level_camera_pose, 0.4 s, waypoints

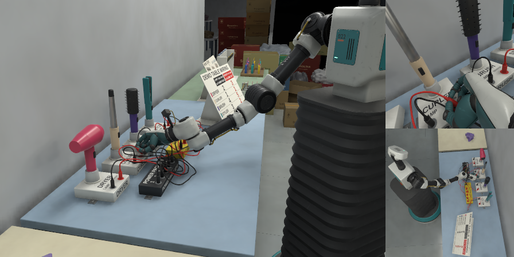R -215 523 1169, -69 59 -42, -53 -2 85, 1, tips 17 35 106, 19 56 108, 7 45 62, -11 43 56, -22 42 51. Base. Camera 1379, 0 34 94, 100 0 0
R446631542431559458447498585001t500500500i500500500m500500500r500500500l500500500 B500500500

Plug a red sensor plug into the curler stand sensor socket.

R444629540431559458447498585000t500506497i502492494l501499501
